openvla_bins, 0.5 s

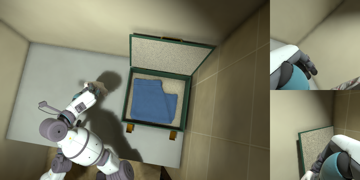R -209 -10 896, 2 -47 88, 92 -35 -21, 0, tips 21 48 155, 30 65 155, 5 61 155. L -352 158 1082, 59 -75 29, 80 60 -9, 61, tips 22 -17 153, 30 -99 154, 6 -98 155. Base. Camera 1330, 0 -15 -99

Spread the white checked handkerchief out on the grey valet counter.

128 128 128 128 128 128 0 128 128 128 128 128 128 128 128 128 164 116 117 133 127 96 130 128 128 128 128 128 128 128 128 128 128 128 128
